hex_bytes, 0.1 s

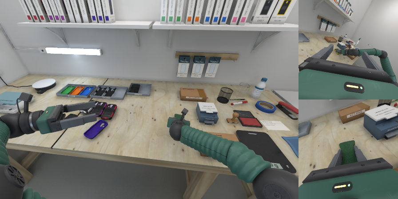R 183 561 549, 24 56 79, 96 0 -29, 45. L -207 303 344, 92 7 39, 40 -25 -88, 110. Base. Head 23 36. Camera 1489, 0 59 80, 100 0 0

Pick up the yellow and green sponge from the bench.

89580079C8008008009CC800800800800800800000800800800800800
